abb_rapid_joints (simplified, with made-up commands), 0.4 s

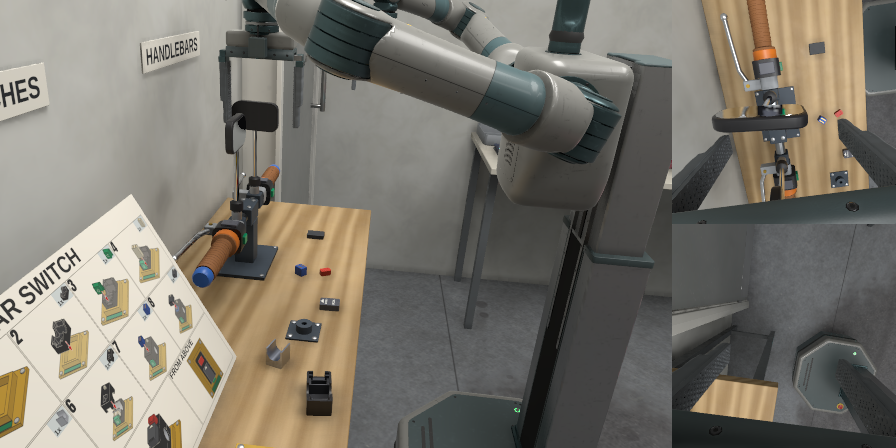R joints 144 73 -121 121 -66 101 135, 428 -425 298, 0 0 -100, -100 -2 0, 128. L joints 108 24 -88 84 106 -101 -28, 642 113 302, -1 0 -100, -100 -1 1, 128. Torso joints 709. Base. Camera 387 1213 553, 8 -92 -39, -99 -11 6
T_ROB_R: MoveAbsJ [144.3,72.5,-120.7,120.6,-66.2,100.9,135.0], v10, fine, tool0;
T_ROB_R: g_MoveTo 127.8;
T_ROB_L: MoveAbsJ [108.2,24.5,-88.3,84.0,105.9,-101.0,-28.0], v10, fine, tool0;
T_ROB_L: g_MoveTo 128.0;
Set_torso [708.6];
Set_base [0.0,0.0,0.0];

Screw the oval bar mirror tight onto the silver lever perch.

T_ROB_L: MoveAbsJ [108.0,19.4,-89.0,77.3,105.0,-100.4,-29.9], v100, fine, tool0;
Set_base [0.0,0.1,0.0];
